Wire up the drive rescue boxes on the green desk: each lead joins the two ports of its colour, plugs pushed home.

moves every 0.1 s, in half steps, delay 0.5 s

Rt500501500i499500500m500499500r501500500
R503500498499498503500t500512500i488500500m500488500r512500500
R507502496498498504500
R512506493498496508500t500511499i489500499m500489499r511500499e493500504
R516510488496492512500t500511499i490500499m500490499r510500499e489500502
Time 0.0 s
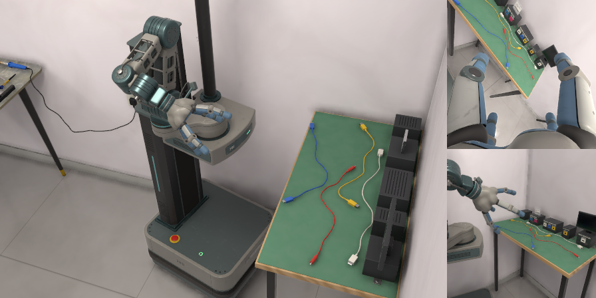C542 R478775576579557476479488403160t500407658i593500658m500593658r407500658e437720646

R521510485493490516500t500512500i489500500m500489500r511500500e493502500
R526512482493490519500t500512500i488500500m500488500r512500500e492502498
R529512482491488520500t500513500i488500500m500488500r512500500e493502497
R529512482490488518500t500512500i488500500m500488500r512500500e496502493
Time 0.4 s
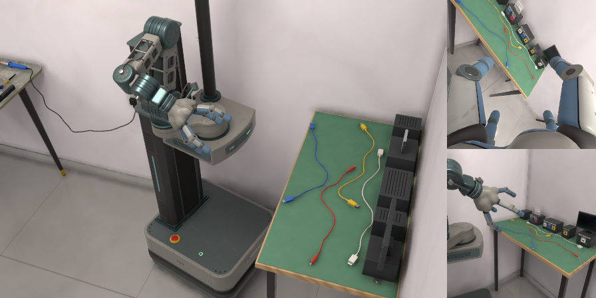C542 R479775575577559476481486403143t500419658i581500658m500581658r419500658e437720647

R530510480490488518500t500512500i488500500m500488500r512500500
R531510481490488518500t500512500i488500500m500488500r512500500
R532510483490488518500t500512500i488500500m500488500r512500500
R534510482490486518500t500512500i488500500m500488500r512500500
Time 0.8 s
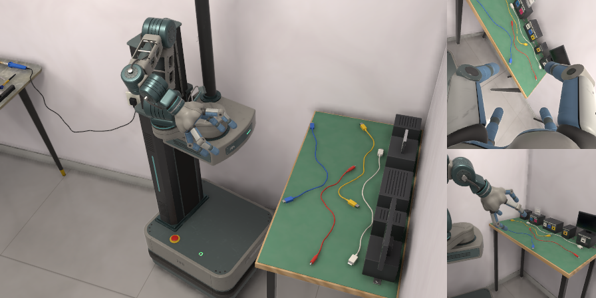C542 R483778572572566479490480402118t500433657i570500658m500570658r430500658e436720646

R535510484488486519500t500512500i488500500m500488500r512500500
R536508483488488519500t500512500i488500500m500488500r512500500
R536508485489488516500t500512500i487500500m500487500r513500500
R537508484489486516500t500512500i487500500m500487500r513500500
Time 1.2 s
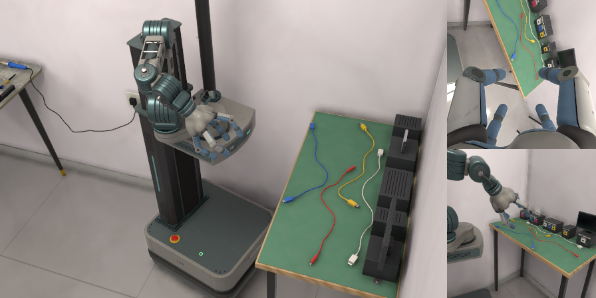C542 R489780568565574480502473404088t500448657i555500658m500555658r445500658e435721644

R537508484489486516500t500505500i487500500m500487500r513500500
R540506485489488516500t500505500i494500500m500494500r506500500
R541506487488488514500i494500500m500494500r506500500
R542506489486486515500t500505499i494500498m500494498r506500498
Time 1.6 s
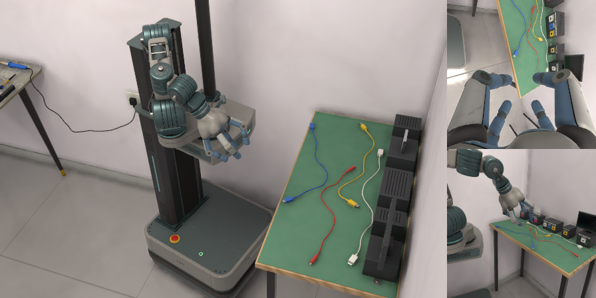C542 R498783564555581480517466408055t500466658i539500658m500539658r461500658e435722639

R543506490486486515500t500511496i483500493m500483493r517500493
R543506490488486514500t500500501i499500500m500499500r501500500
R543506490488488514500t500497501
R544506492488488514500
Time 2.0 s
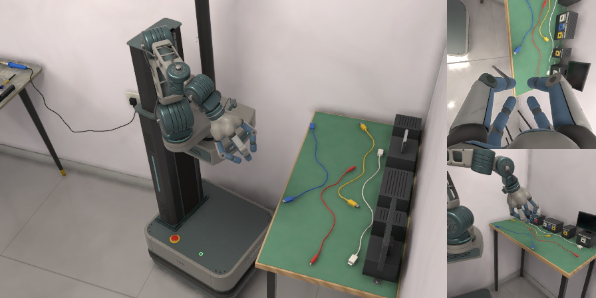C542 R506785560548585479531461413036t500474658i528500658m500528658r472500658e435723632

R548504494487486513500
R548504494487486513500
R547504497488488512500
R547502497488488512500
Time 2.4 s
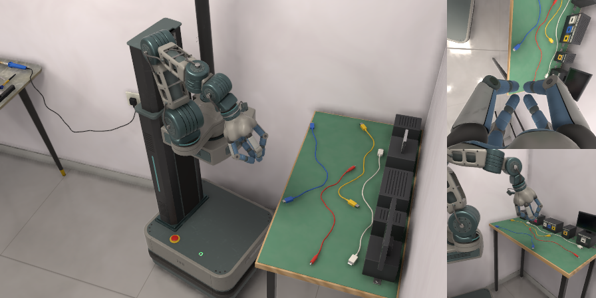C542 R515786558541588475544458421026t500477657i522500656m500522656r478500656e438723625

R547502500487486510500
R548504502486486511500
R549504503487488510500
R550502505488488512500
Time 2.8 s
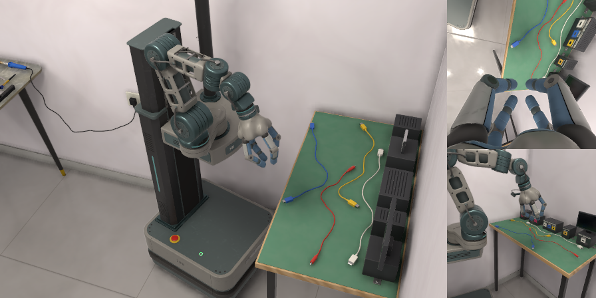C542 R523787557535589472554456429031t500475657i525500657m500525657r475500657e441723619

R548502506487488510500
R546502507487488510500
R546502510489486509500
R547502511489486509500
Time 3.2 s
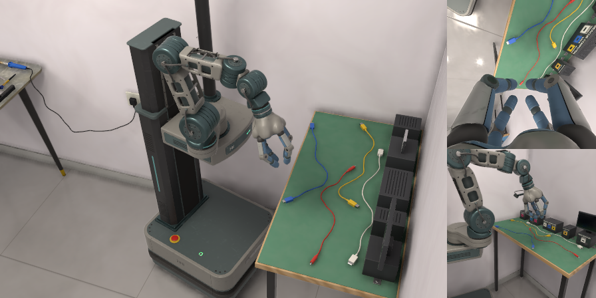C542 R533788557531589467565455439031t500475657i525500657m500525657r475500657e449722612

R545502513489488509500
R546502514489488509500
R545502517490488506500
R544502518490488506500
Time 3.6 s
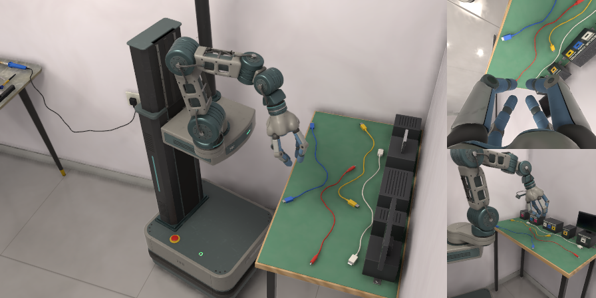C542 R543788558528589463573455449031t500475657i525500657m500525657r475500657e459720607

R542502519491488508500
R541502522491490508500
R540504523490490506500
R540502523491488505500
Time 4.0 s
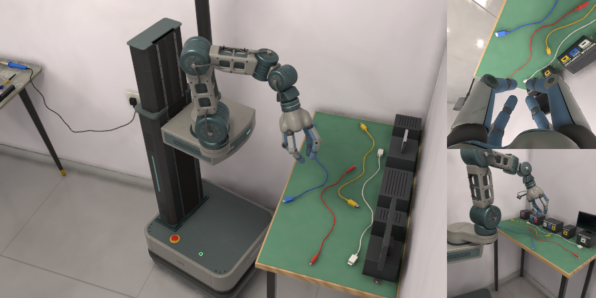C542 R553788561526587458581457459031t500475657i525500657m500525657r475500657e469719605

R534502521494490506500
R529504520494492506500
R522502517495492503500
R514502512497494502500
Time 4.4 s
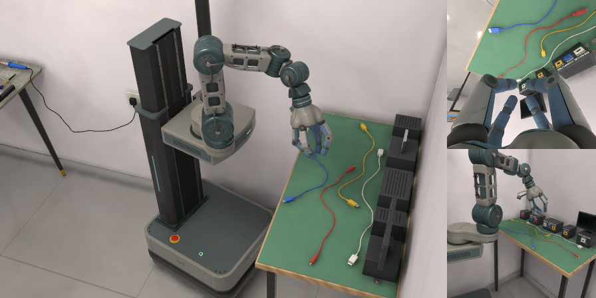C542 R563789566525585454586459471031t500475657i525500657m500525657r475500657e481719605

hold
R503500501
hold
hold
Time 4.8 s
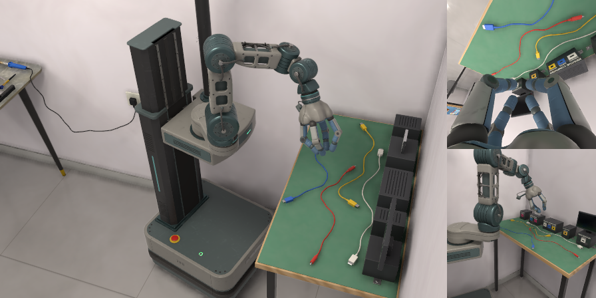C542 R570790570525584452590461478031t500475657i525500657m500525657r475500657e488719607

hold
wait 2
R507516496497494499500
R516536492493486497500
R529562490490478495500
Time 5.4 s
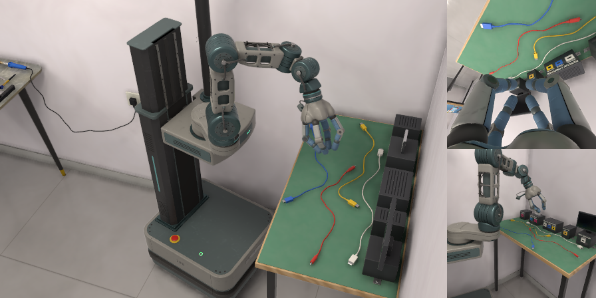C542 R571790571525584452590462479031t500475657i525500657m500525657r475500657e489719607

R538580486489472493500
R543592483489466490500
R547596481488464488500e541518487
R545594482490464487500
R544588483490466487500
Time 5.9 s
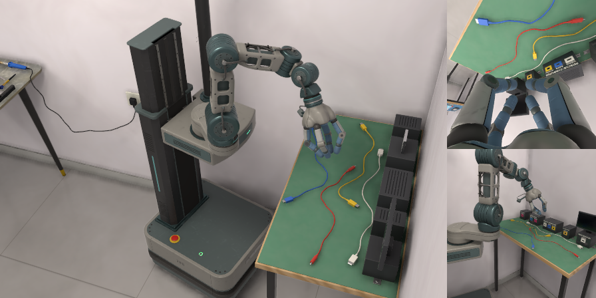C542 R574797569531581450591459489031t500475657i525500657m500525657r475500657e490719607

R536568485491474489500
R524546490495482491500
R511522496
R503508498499496498500
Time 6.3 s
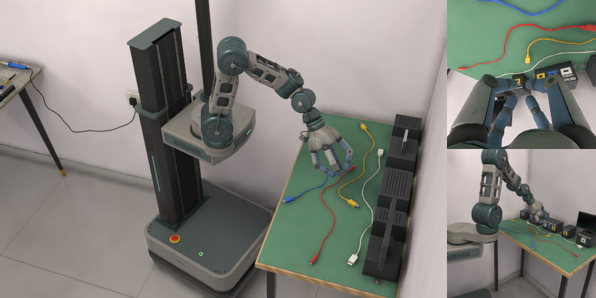C542 R583814566545575453588454512031t500475657i525500657m500525657r475500657e497721605

R503500501
hold
hold
hold
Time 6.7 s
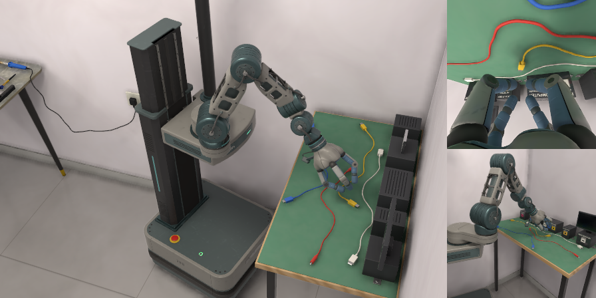C542 R590827563558570457582449528031t500475657i525500657m500525657r475500657e508727602

hold
R503508498500504500500
R509518495500510500500
R514530492500516500500
R514536489500520500500
R514538492500518500500
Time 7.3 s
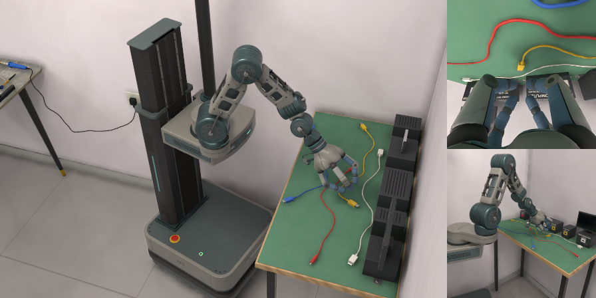C542 R590827563558569458581449529031t500475657i525500657m500525657r475500657e508727601

R511536491500514500500
R508530493500508500500
R505522497
R502516499
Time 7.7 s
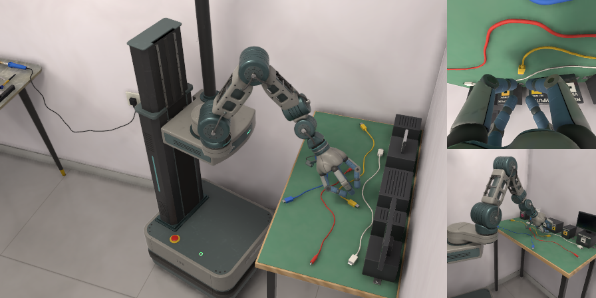C542 R593833561554570452584449520031t500475657i525500657m500525657r475500657e517730603

R501510497
hold
hold
hold
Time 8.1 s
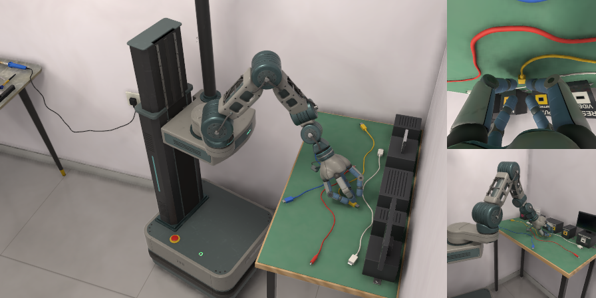C542 R594839560550570449585449514031t500475657i525500657m500525657r475500657e524735604

R500500500
hold
hold
hold
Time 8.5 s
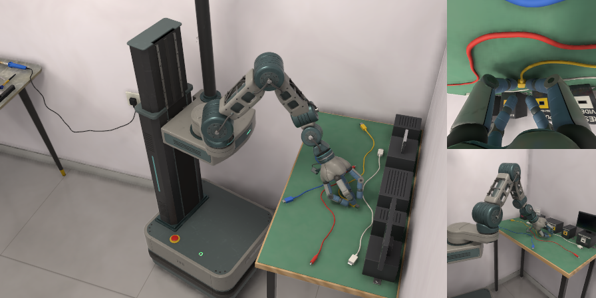C542 R595840559550570449585449515031t500475657i525500657m500525657r475500657e526736604

R500502500
hold
hold
hold
R500502500
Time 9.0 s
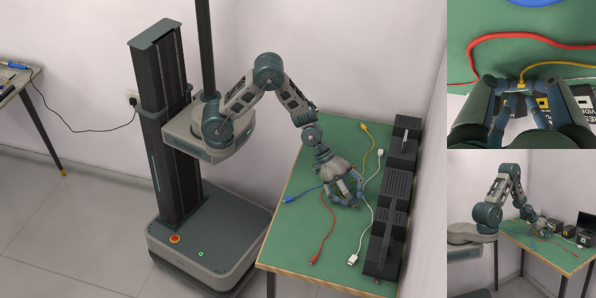C542 R595840559550570449585449515031t500475657i525500657m500525657r475500657e525736603

R500504500
hold
R500502500500502500500
Rt500499501
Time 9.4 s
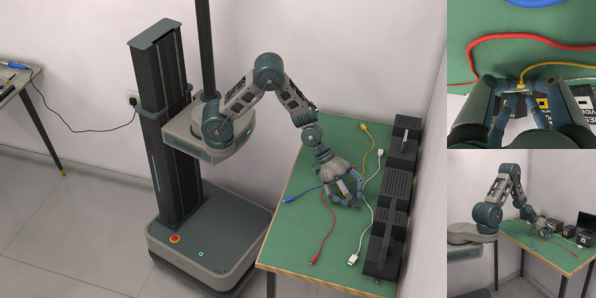C542 R595841559550570449585449515031t500475657i525500657m500525657r475500657e526736603

R500502500500500500500
hold
Ri502500501
Rt500498501
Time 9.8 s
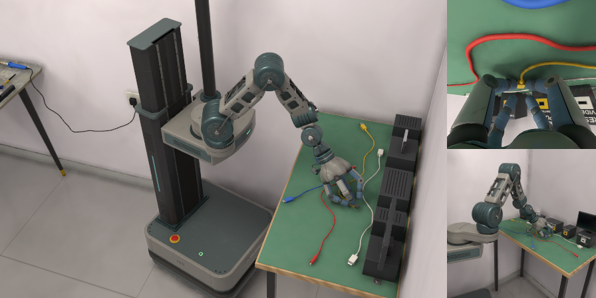C542 R595841559550570449585449514030t500476657i524500657m500525657r475500657e526736603

hold
R502500499
R503500498
Rt500498500
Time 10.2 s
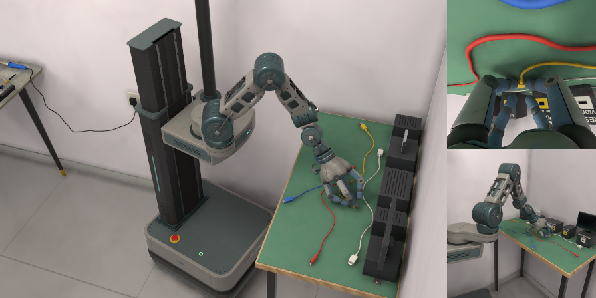C542 R595841560550569448585449514030t500476658i525500657m500525657r475500657e526736604

Rt500498500
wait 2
R500504500t500504500i495500500m500495500r505500500
R500506500
R500506500t500505500i495500500m500495500r505500500
R500506500t500499500i501500500m500495500r505500500
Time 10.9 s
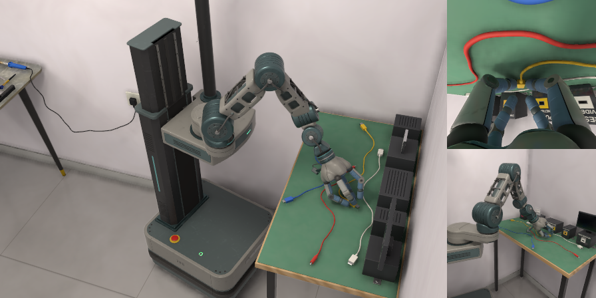C542 R595841559550570449585449514031t500475657i525500658m500525657r475500657e526736604

Rt500503499i495500498m500496498r504500498
R500508500t500508496i487500494m500489494r511500494
Rt500513494i480500490m500483490r517500490
Rt500513494i479500489m500485491r515500491
Rm500490494r510500494
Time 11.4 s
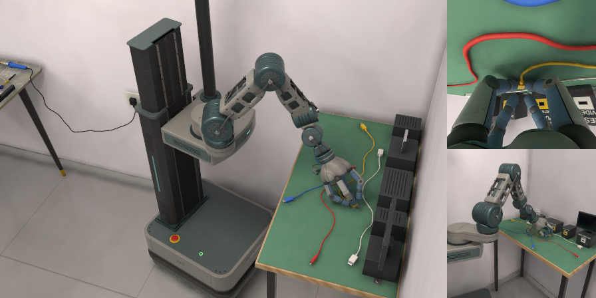C542 R595841559550569449585449514023t500478658i522500658m500520657r480500657e526736604

hold
hold
R499492498t500516492i474500485m500485491r515500491
R498478497500496500500t500517491i473500484m500484490r516500490
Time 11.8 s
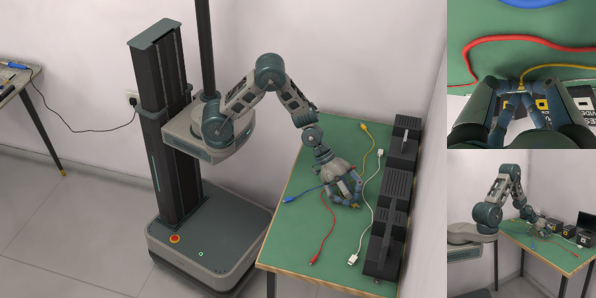C542 R595841559550569448585449514011t500480656i520500657m500510652r490500652e527737604

R498454489500490500500t500515492i476500486m500487492r513500492
R496438481500482500500t500509496i484500492m500495497r505500497
R492430463500472500500t500507497i488500494m500499499r501500499
R485432444502464499500i486500493m500497498r503500498
R482444427502460499500t500510495i483500491m500493496r507500496
R479460419500460500500t500512494i480500489m500490494r510500494
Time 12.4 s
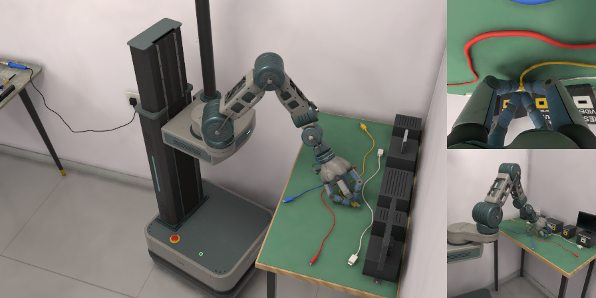C542 R595838559551569450585449516010t500480656i519500657m500509652r491500652e522734602

R484476430500468500500t500514493i477500488m500488493r512500493
R487486447501478497500t500516492i475500485m500486491r514500491
R493492474501488497500t500514493i477500487m500488493r512500493
R497498490t500508496i485500493m500496498r504500498
